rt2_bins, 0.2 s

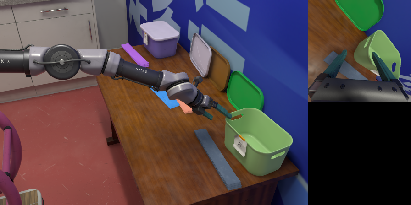R 1186 -249 861, 72 -6 -70, 43 -74 51, 80. Camera 641 -1065 1626, 26 76 -59, 94 -33 -1

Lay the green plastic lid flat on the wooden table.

0 132 135 127 127 123 130 0
